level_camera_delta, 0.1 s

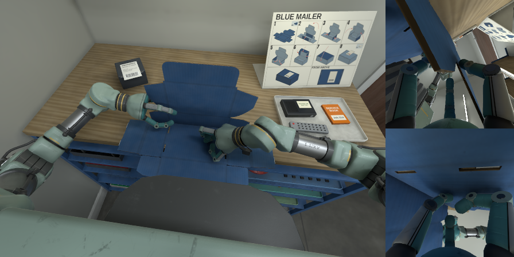R 51 554 333, -57 74 36, -69 -19 -70, 10, tips 0 0 146, 17 9 108, -17 10 108. L -73 475 395, 96 25 -9, 9 0 100, 46, tips 0 29 146, 28 -16 147, -28 -16 147. Base. Head 7 55. Camera 1431, 0 82 57, 100 0 0

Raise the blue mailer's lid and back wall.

R502508502499501499514t500479508i500500500m500500500 L510497538453484504499t500498500i500500499m500500500 B500500500 E501499
